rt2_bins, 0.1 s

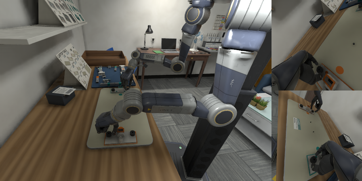R 449 -203 846, 0 -1 -100, 48 88 -1, 17, tips 15 24 124, 15 70 125, 6 43 74, -10 41 65, -21 39 59. L 474 220 846, 0 -1 -100, -97 23 0, 17, tips 16 -24 124, 15 -69 126, 6 -44 74, -10 -40 66, -21 -39 59. Base. Camera 339 600 1298, 5 -86 -51, -99 -9 5

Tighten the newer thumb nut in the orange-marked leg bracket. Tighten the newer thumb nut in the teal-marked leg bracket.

0 128 129 128 129 127 158 209 128 128 128 128 128 128 128 128 128 128 128 128 128 128 128 128 128 127 127 128 158 209 128 128 128 128 128 128 128 128 128 128 128 128 128 128 128 128 128 128
